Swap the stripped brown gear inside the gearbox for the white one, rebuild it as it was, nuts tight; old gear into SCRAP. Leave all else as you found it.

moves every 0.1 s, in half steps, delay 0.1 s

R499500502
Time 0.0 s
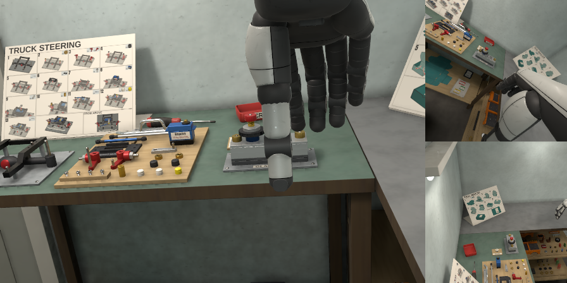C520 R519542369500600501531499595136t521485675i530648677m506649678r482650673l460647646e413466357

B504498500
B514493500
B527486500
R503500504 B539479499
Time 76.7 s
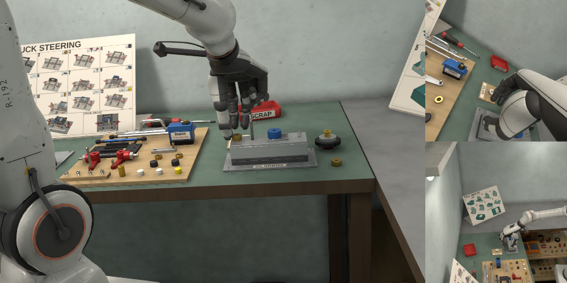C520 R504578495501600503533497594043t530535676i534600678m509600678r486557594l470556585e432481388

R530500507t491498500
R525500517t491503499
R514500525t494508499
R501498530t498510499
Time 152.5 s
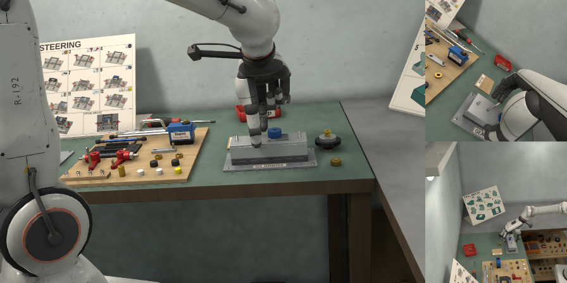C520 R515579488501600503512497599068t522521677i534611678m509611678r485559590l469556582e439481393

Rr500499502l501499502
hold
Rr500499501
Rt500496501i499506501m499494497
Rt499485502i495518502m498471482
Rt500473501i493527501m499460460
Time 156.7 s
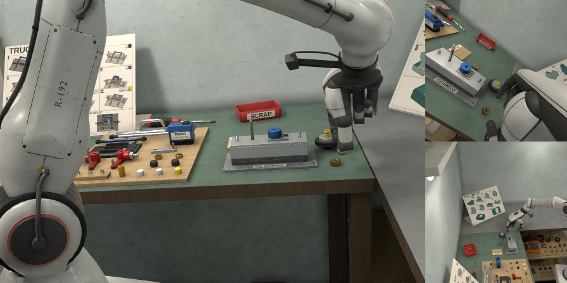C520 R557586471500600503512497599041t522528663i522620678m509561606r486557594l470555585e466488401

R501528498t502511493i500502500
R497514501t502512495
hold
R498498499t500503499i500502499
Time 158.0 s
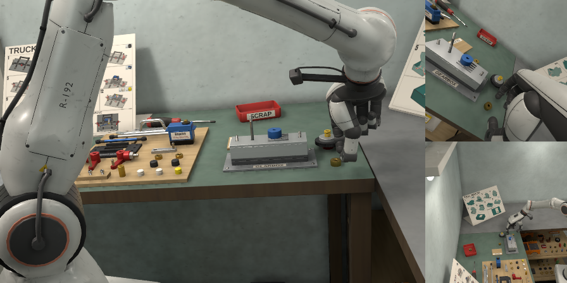C520 R558591471501600503512497599032t524535656i521615678m509561605r486557594l470555585e469489402

Ri502489480
Rt500501500i502490488
Ri502489494
Ri501490499
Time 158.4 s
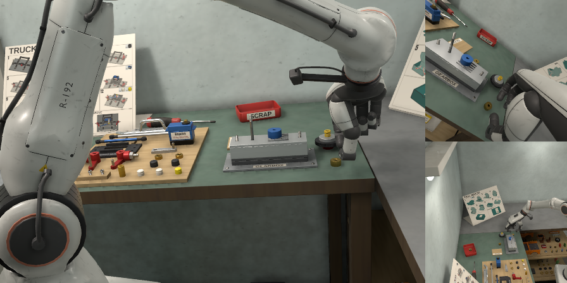C520 R558591471501600503512497599018t524540655i524598657m509561605r486557594l470555585e469489402

Rt500503500i501495500
Rt500504499i500497499r500500499l501500499
Rt501512495i502490495m500500496r500500496l501501497
R497498501t500501500i500499500m500501501r499500500l501500500
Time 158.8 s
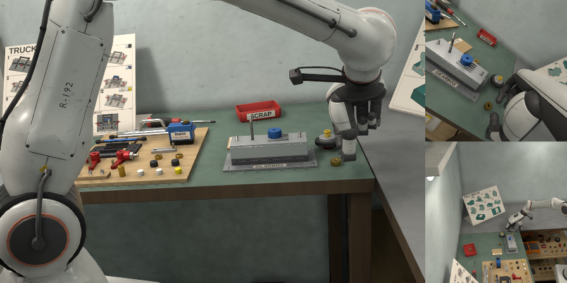C520 R558591471501600503512497599011t524544654i525591656m509561605r486557593l470555584e469489402

R489506508t500501500i500496500m500501500r500500499l500500499
R482514518t500495503i499504503m500500503r500500502l500500502
R486520515l500500501
R492522507m500500501
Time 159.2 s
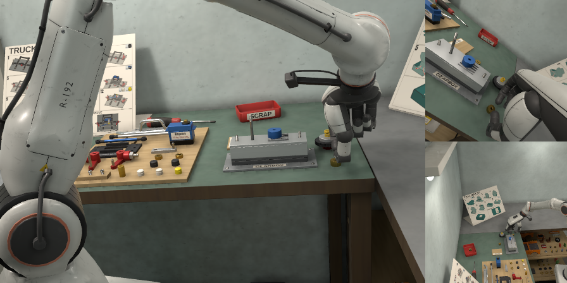C520 R556594473500600503513497599009t525545654i525588656m509561605r486557593l470556584e469489403

R496524503t500499500i500501500
R497522501
R498512499500500500500
hold
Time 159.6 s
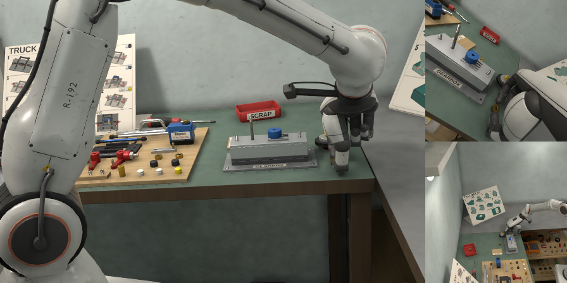C520 R555598474500600503512497599011t525543654i525590656m509562605r486557594l470555585e470490404

hold
Rt500505500i500496500
hold
Ri501496500
Rt500499500i501496500
Rt500499500i500499500r500500499
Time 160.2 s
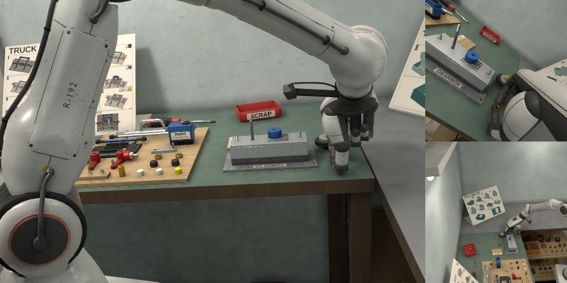C520 R555598474500600503512497599005t525547654i525587656m509562605r486557594l470555585e470490404

Rt500503498i500497498m500500496r500501496l501501497
Rt501507497i501495497m500499495r500500496l501501496
Rt501506498i501495498m500500495r500500496l501501496
Rt501506498i501494498m500500495r500500496l501501496
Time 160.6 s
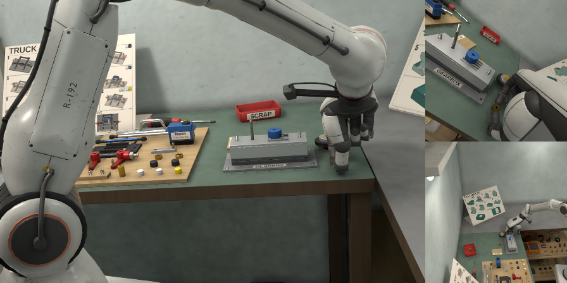C520 R555599474500600503512497599004t525548653i526585655m509561602r486557591l470556582e470490404

Rm500500496r500500496
Rm500500496r500501496l500501497
Rm500500496r500501496l500501497
Rm500500496r500501496l500501497
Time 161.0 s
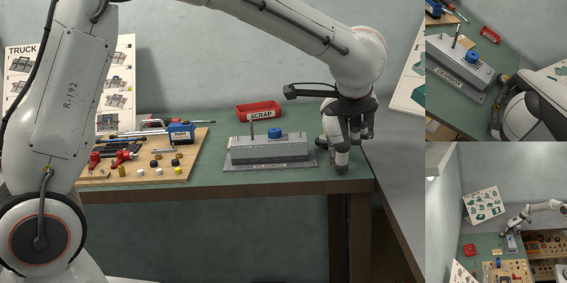C520 R555599474500600503512497599003t525548653i526585655m509561596r486557586l470558577e470490404

R498494499m500501496r499501496l500501497
R498484499
R494470504t501506498m500502498r499502498l500501498
R484452510
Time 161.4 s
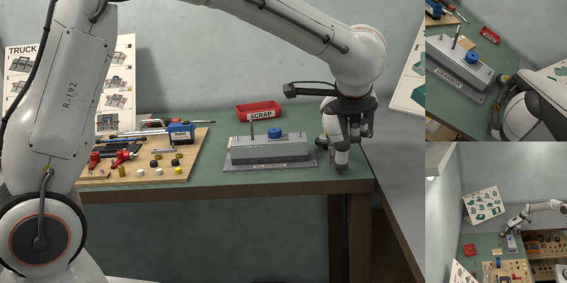C520 R555597474500600503512497599004t525548654i526585655m509562591r486559581l469559574e470490403

R467440521
R450430533m500501499r500502499
R442434538
R448442536
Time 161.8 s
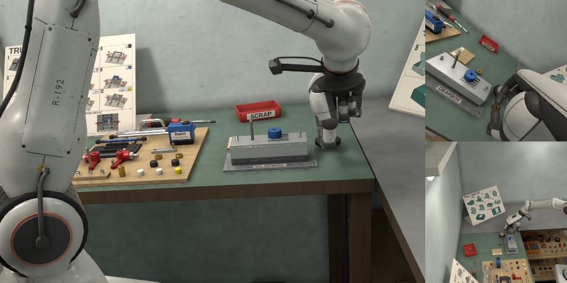C520 R549586478501600503513497599005t525548654i526585655m509564590r486560580l469560572e462486402

R459462528
R471488517
R484508510
R494520504
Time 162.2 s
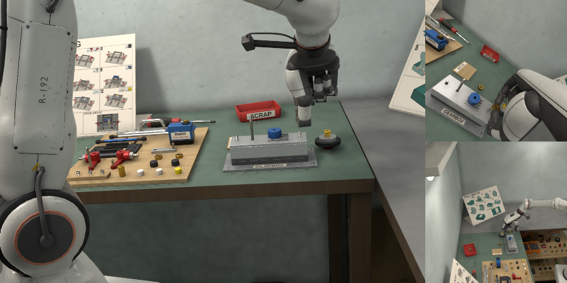C520 R539577485501600502512497599005t525548654i526585655m509565589r486561579l469560572e454484401

R497520501
hold
hold
hold
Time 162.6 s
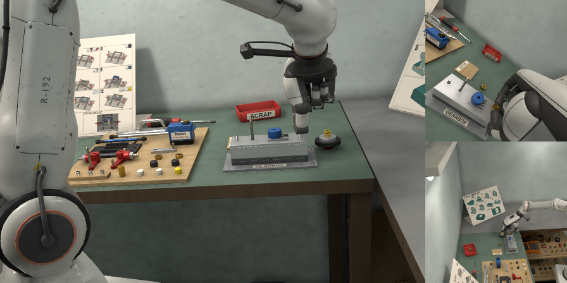C520 R539581486500600503512497599005t525548654i526585655m509565589r486561579l469560572e455484401

R501504498
R502508496
R502510496
R499508497
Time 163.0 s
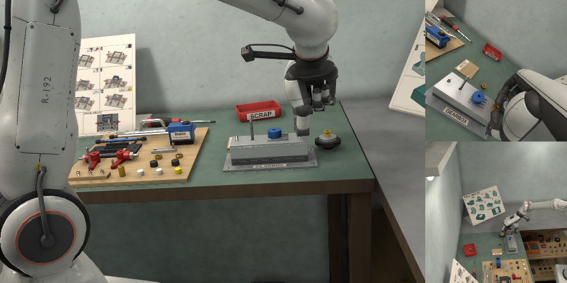C520 R539582485500600503512497599005t525548654i526585655m509565589r486561579l469560572e455484401

R498504499
hold
hold
R498502499
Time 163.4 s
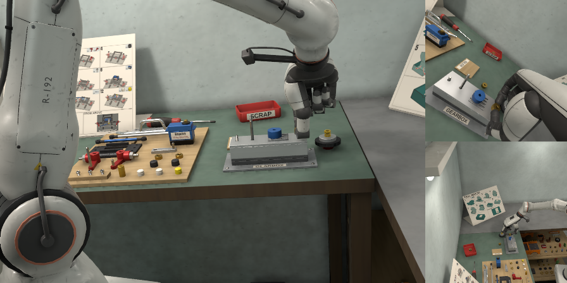C520 R539583485500600503512497599005t525548654i526585655m509565589r486561579l469560572e456484402

R498504499
R498504499
hold
hold
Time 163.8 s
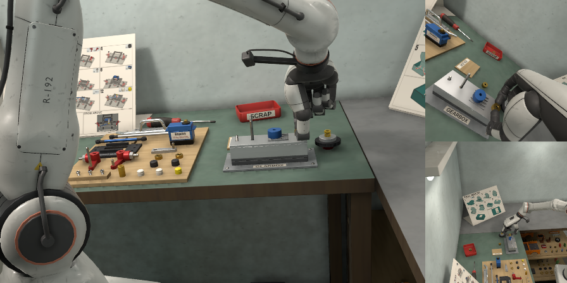C520 R539584485500600503512497599005t525548654i526585656m509565589r486561579l469560572e456485402

Rt501505499i501495499
Rt500502500i500498500
Rt500499500i500501500
Rt500499499
Rt500498499i500502499
Rt500497500i499502500
Rt500496500i499504500
Ri500502500m500499502r500499502l500499502
Ri500502500m500499508l500500504
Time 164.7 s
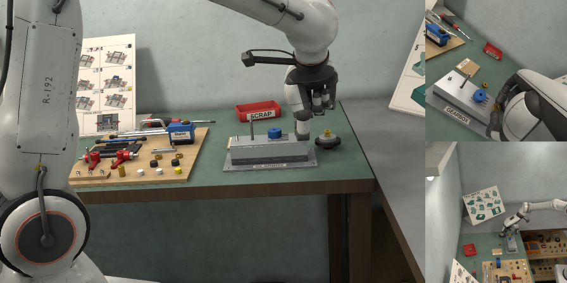C520 R539584485500600503512497599011t525544654i525589656m509565589r486561579l469560572e456485402

Rt500499501m500499508r500497508l500498505
R500494500m500500509r500498505l501497508
R497480501500504500500i500501501m500499507r500496506
R495464504500510500500m500499507r500498505l501500502
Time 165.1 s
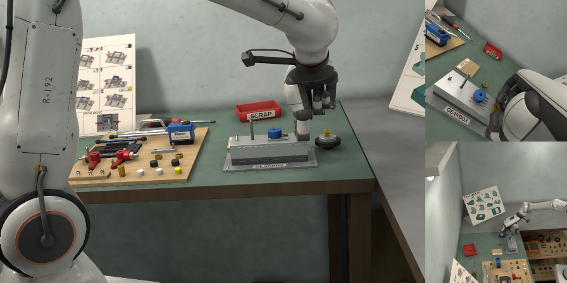C520 R539584485500600503512497599013t525542654i525591656m509563597r486558585l468558577e456484402

R489468517500528500500m500500503l501500502
R483482529500544500500m500500502r500500503
R480492530501544498500r500501502
R483496525501538498500r500501502l500499502
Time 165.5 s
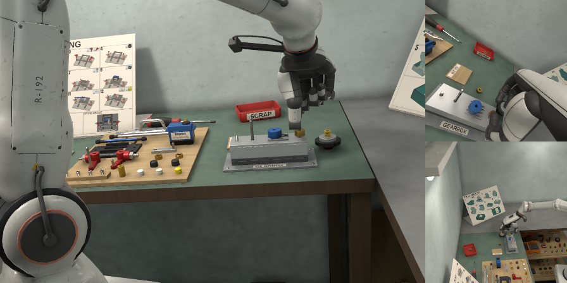C520 R537579489500600502532498595013t525542655i525592657m509562604r486556592l470556583e450483400

R485500521501534498500
R486500522501534498500
R485498524499534497500l501500500
R485498524499534497500
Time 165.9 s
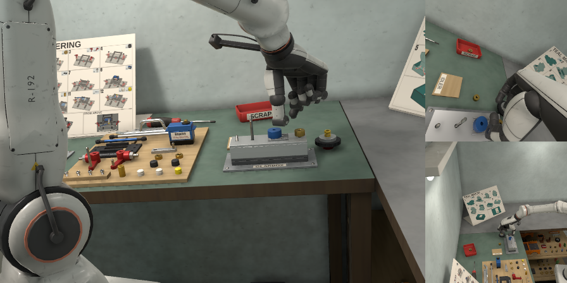C520 R534579494501600503557497582013t525542655i525592657m509562605r486557593l469555585e445482399

R486498522500532500500
R486500522500532500500
R486500522500534500500
R486502522500534500500
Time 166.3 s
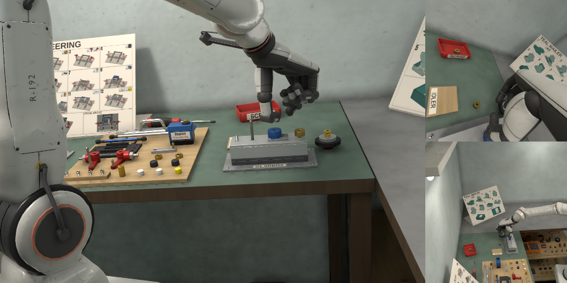C520 R531578499501600502576498565013t525542655i525592657m509562605r486557593l470555585e443482400

R485510524501536498500
R485522524501536498500
R492540516498524499500
R497550505
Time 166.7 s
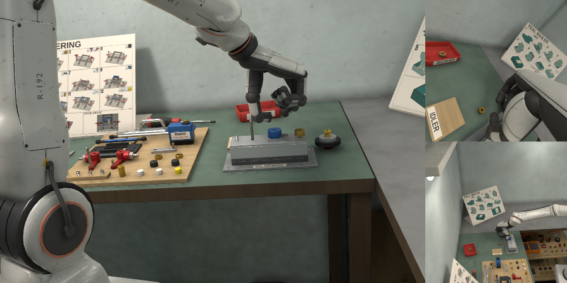C520 R528581504502600502590497543013t525542655i525592657m509562605r486557593l470555585e444483404

R498546499
R499530497
R499514497
hold
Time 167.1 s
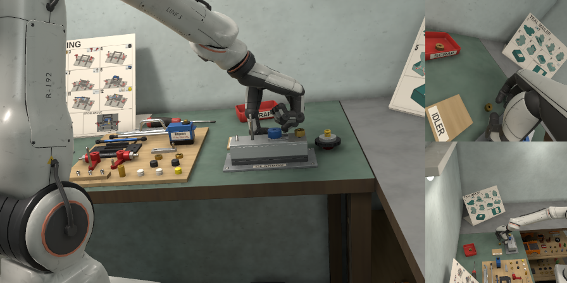C520 R528591505502600501592498539013t525542655i525592657m509562605r486557593l470555585e446484409

hold
R501500498
R505508507
R510516516
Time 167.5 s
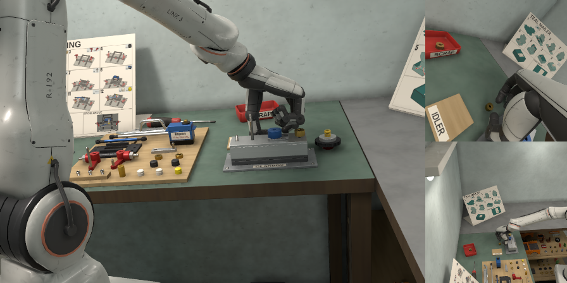C520 R528591505502600501592498539013t525542655i525592657m509562605r486557593l470555585e447484409

R509522513
R504522506
R500522500
R499520497
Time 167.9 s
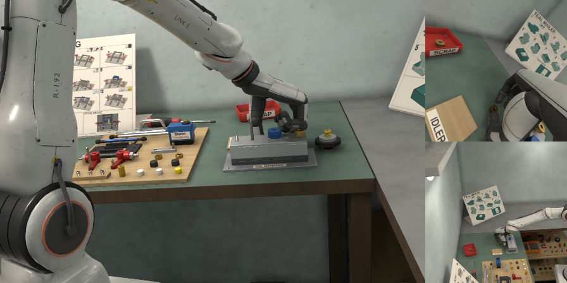C520 R530596508502600501592498539013t525542655i525592657m509562605r486557593l470555585e449485413

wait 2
R498500499
Ri499500500
Rt500503500i500497500
Rt500505500i500495500
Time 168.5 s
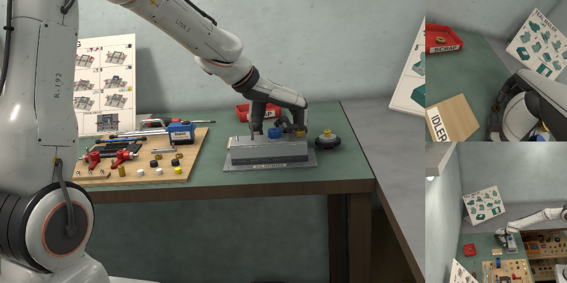C520 R530599508502600501592497539013t525542655i525592656m509562605r486557593l470555585e450486414

hold
Rt500503500i501495500
Ri501495500
Rt500497500i500499500
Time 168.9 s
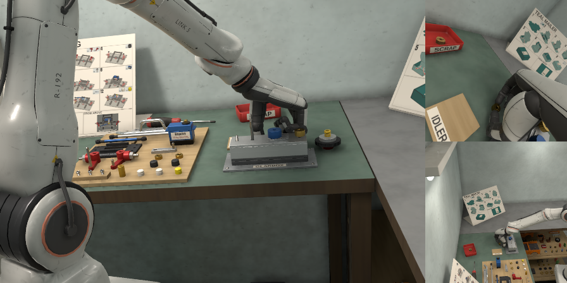C520 R530599508502600501592497539006t525547655i525587656m509562605r486557593l470555585e450486414

Rt500500499i500498499m500500499r500500499l500500499
Rt500504498i500496498m500500495r500500496l500500496
Rt501507497i501494497l501501496
Rm500500495r500500496l501501496
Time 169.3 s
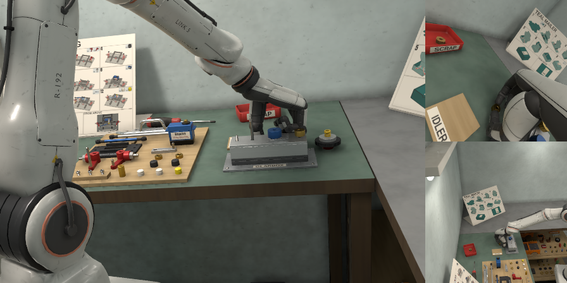C520 R530599508502600501592498539005t525547654i525584656m509562602r486557591l470556582e450486414

Rt500507498i501493498m500500496r500500496l501501496
Rm500500496r500501496
Rm500500496r500501496l500501497
R501496498m500500496r500501496l500501497
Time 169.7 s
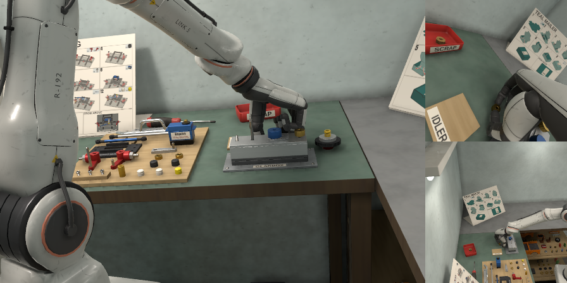C520 R530599508502600501592498539004t524547654i525584656m509562596r486557586l470557577e450486414

R501486498t501507498m500500496r499501496l500501497
R501472498m500500496l500501497
R499454497i501493497m500501497r499502498
R499442497
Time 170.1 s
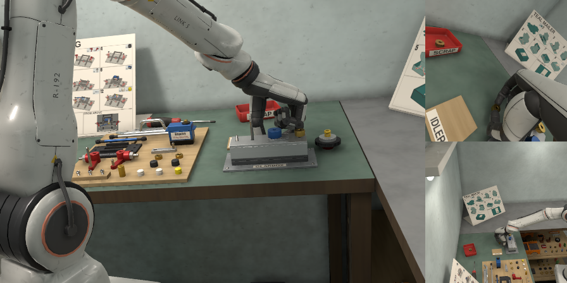C520 R530595508502600501592498539004t524547654i525584657m509562591r486558581l469559573e449485413

R498436499
R500434500m500501499r500502499l500501499
R499436497
R496436494500494500500
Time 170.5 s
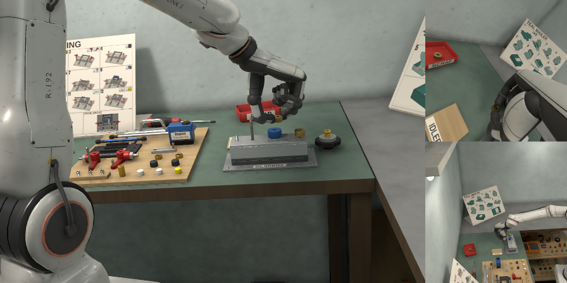C520 R530581508502600501592497539005t524547654i525584657m509564589r486560580l469560572e446484409

R486450488500474500500
R476464481500456500500
R474480480500454500500
R475488478501456503500
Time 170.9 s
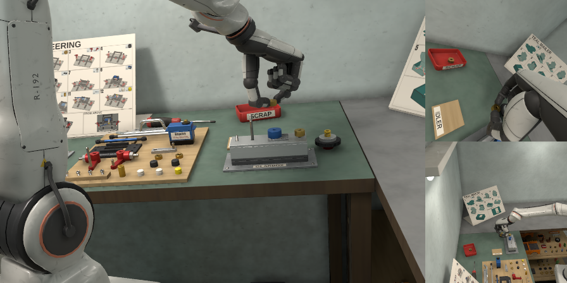C520 R526572505503600501581497559005t524547654i525584657m509564589r486561580l469560572e442482401

R476494481501458503500
R478492482502456501500
R478492482499456502500
R478492482499458502500
